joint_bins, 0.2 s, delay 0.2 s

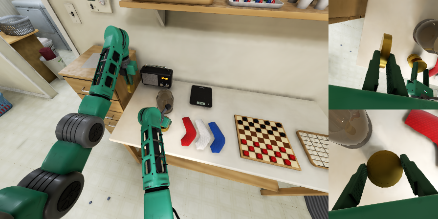R joints -51 49 15 26 136 77 22, 544 303 81, 53 11 -84, 20 -98 0, 66. L joints 31 30 57 28 114 155 -65, 515 547 243, 0 0 -100, 54 -84 0, 14. Torso joints 422. Base. Camera 255 50 697, 45 40 -80, 67 -74 0

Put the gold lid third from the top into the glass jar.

136 127 141 133 139 153 119 139 128 128 128 128 128 128 128 0 128 128 128 128
